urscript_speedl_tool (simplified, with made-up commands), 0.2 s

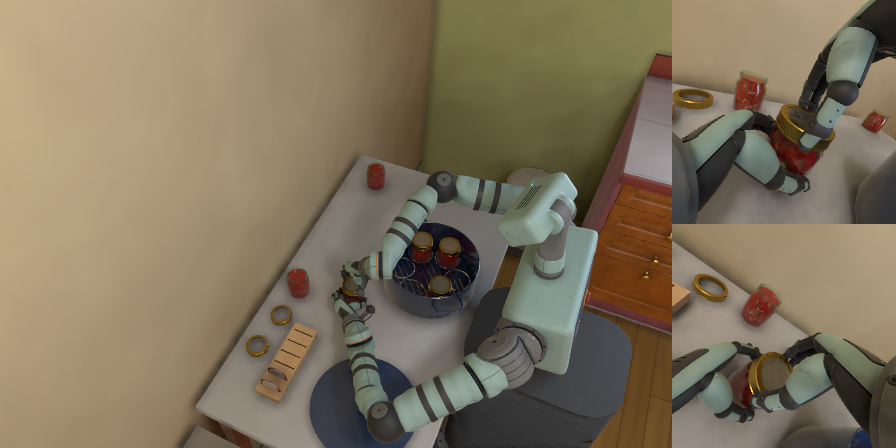R -7 1414 976, -1 100 -1, -66 0 75, 57, tips 22 3 105, 17 74 105, 2 72 105. L -9 1465 970, 40 41 82, 90 -1 -44, 63, tips 10 -2 104, 18 -77 105, 4 -78 106. Base. Camera 2345, -3 76 65, 100 4 0

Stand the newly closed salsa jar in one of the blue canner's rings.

right: speedl(in_tool([0.003, -0.002, -0.090, 0.00, 0.00, 0.00]), a=5)
right: rq_move(127)
right: set_thumb([-0.017, -0.013, 0.004])
right: set_index([-0.001, 0.006, 0.000])
right: set_middle([-0.001, 0.013, 0.001])
left: speedl(in_tool([-0.051, -0.017, -0.167, 0.34, -0.30, 0.08]), a=5)
left: rq_move(50)
left: set_thumb([0.000, 0.012, -0.001])
left: set_index([-0.001, -0.009, 0.000])
left: set_middle([0.001, -0.011, 0.001])
set_base([0.000, 0.000, 0.00])
